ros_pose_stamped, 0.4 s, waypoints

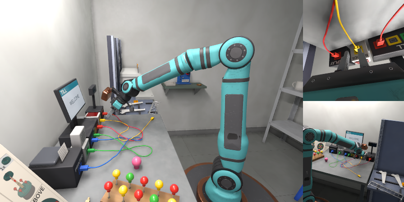R 531 -526 834, 55 -32 -78, 50 87 0, 26. Camera 703 370 1249, -43 -83 -34, -89 45 3
pose: {position: {x: 0.5314, y: -0.5256, z: 0.8345}, orientation: {x: 0.243, y: 0.910, z: -0.087, w: 0.323}}
gripper: {position: 0.0263}

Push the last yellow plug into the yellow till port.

pose: {position: {x: 0.4684, y: -0.5151, z: 0.8403}, orientation: {x: 0.458, y: 0.825, z: -0.158, w: 0.291}}
gripper: {position: 0.0313}
